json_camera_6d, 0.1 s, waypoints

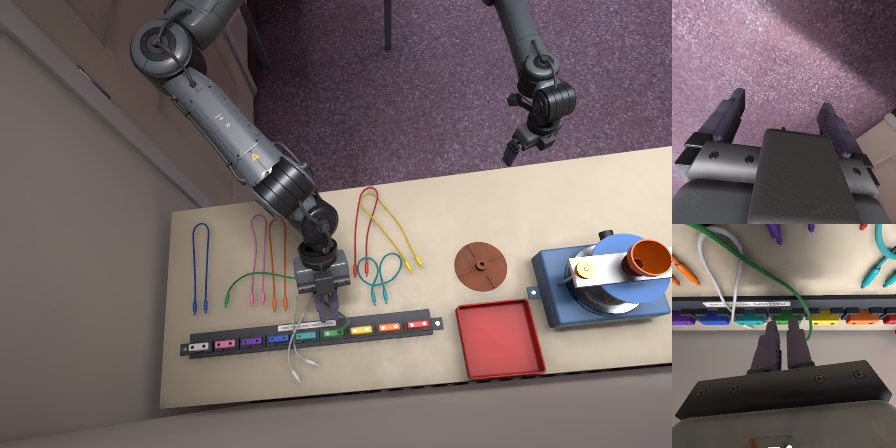R -15 170 801, 12 87 48, 98 -18 7, 14. L 497 -191 1093, 12 35 93, -89 45 -5, 94. Base. Camera 1638, -12 -35 -93
{"right": {"position": [-0.015, 0.170, 0.801], "rotation": [-0.151, -0.467, 0.871, 0.981, -0.178, 0.075], "gripper": 0.014}, "left": {"position": [0.497, -0.191, 1.093], "rotation": [0.433, 0.822, -0.369, -0.893, 0.447, -0.051], "gripper": 0.094}, "base": [0.000, 0.000, 0.000]}

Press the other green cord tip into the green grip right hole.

{"right": {"position": [-0.085, 0.141, 0.811], "rotation": [-0.793, -0.288, 0.538, 0.609, -0.425, 0.670], "gripper": 0.014}, "left": {"position": [0.495, -0.190, 1.093], "rotation": [0.433, 0.822, -0.370, -0.893, 0.447, -0.051], "gripper": 0.094}, "base": [0.000, 0.000, 0.001]}
